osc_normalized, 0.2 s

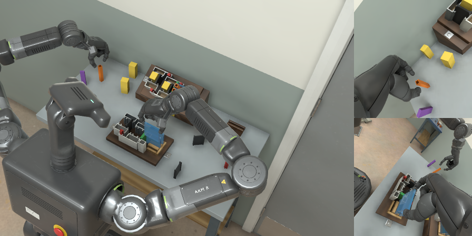R 392 -68 156, 0 0 -100, 1 100 0, 36, tips 15 11 124, 14 81 125, 6 45 63, -10 43 56, -22 42 51. L 579 295 113, 0 -1 -100, -98 22 0, 21, tips 15 -22 124, 15 -72 125, 7 -43 74, -10 -40 66, -22 -40 59. Base. Camera -345 -509 1277, 57 27 -78, 50 -86 7

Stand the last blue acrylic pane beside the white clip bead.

[-0.009, 0.006, -0.034, 0.000, 0.000, 0.000, 0.56, 0.000, 0.000, 0.000, 0.000, 0.000, 0.000, 0.000, 0.000, 0.000, 0.000, 0.000, 0.000, 0.000, 0.000, 0.000, 0.015, 0.022, -0.019, 0.012, 0.000, -0.011, 0.56, 0.000, 0.000, 0.000, 0.000, 0.000, 0.000, 0.000, 0.000, 0.000, 0.000, 0.000, 0.000, 0.000, 0.000, 0.000, 0.000, 0.000, 0.000]
